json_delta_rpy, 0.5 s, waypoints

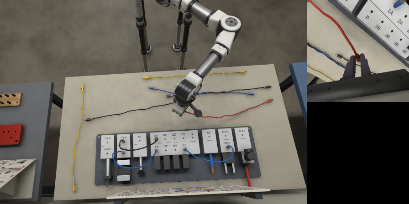R 793 46 127, 4 5 -100, 78 -63 1, 14. Base. Camera 1089 -66 1110, -33 -3 -94, 5 100 -4

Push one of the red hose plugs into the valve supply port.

{"arm": {"position": {"x": 20.9, "y": 27.1, "z": 19.4}, "rotation": {"roll": 22.2, "pitch": -16.8, "yaw": -30.2}, "grip": 0.00}, "base": {"forward": -0.1, "left": 0.0, "turn_left": 0.0}}
